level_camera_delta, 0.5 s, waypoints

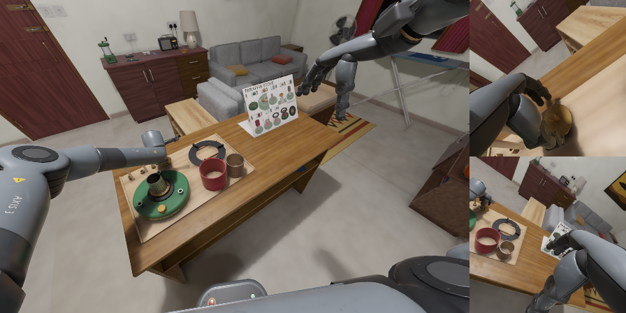R 195 173 336, 0 100 0, -36 0 93, 96, tips 17 -13 122, 29 106 123, 6 107 125, -18 107 121. L -378 605 567, 0 100 0, 63 0 -78, 63, tips 17 -7 124, 27 -87 125, 6 -86 125, -13 -41 67. Camera 659, 0 73 68, 100 0 0

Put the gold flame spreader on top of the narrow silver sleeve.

R500500500 L500513500500500500486t500493500i500507500m500509500r500500499
